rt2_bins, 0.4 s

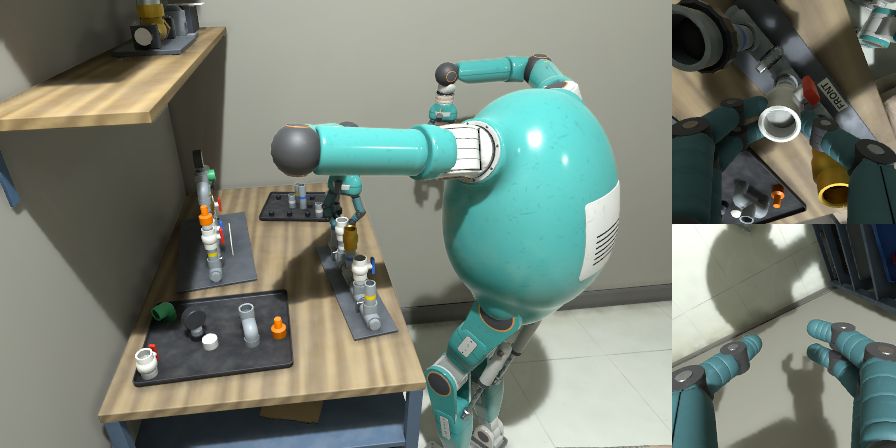R 397 -248 204, 0 0 -100, 87 50 1, 38, tips 0 -28 145, 12 27 147, -12 27 146. L 309 284 155, 6 3 -100, -95 -31 -6, 22, tips 0 19 144, 12 -21 146, -12 -20 146. Base. Camera -472 1001 745, 65 -58 -49, -67 -74 -3

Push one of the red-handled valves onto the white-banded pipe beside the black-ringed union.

0 128 128 128 128 128 128 180 128 128 128 128 128 128 128 128 128 128 128 116 128 128 128 240 128 128 128 128 128 128 128 128 128 128 128 128
